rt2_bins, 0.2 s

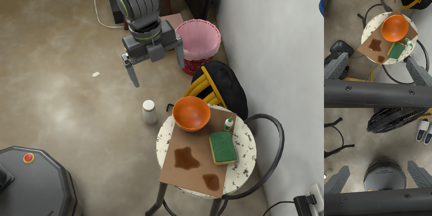R 599 36 936, 0 0 -100, 0 -100 0, 110. L 405 511 948, 21 1 -98, 47 87 11, 110. Camera 707 150 1588, -31 39 -87, 79 62 -1

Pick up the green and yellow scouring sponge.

0 128 128 128 128 128 128 0 144 130 112 147 112 84 0
